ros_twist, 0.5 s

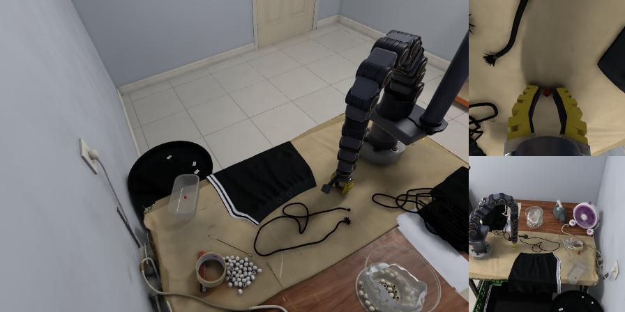R 250 76 17, -9 -3 -100, 18 -98 1, 21. Camera 740 438 802, -22 -64 -74, -89 43 -11

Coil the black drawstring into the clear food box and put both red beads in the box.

twist: {linear: {x: 0.000, y: 0.000, z: -0.007}, angular: {x: 0.00, y: 0.00, z: 0.00}}
gripper: {position: 0.012}
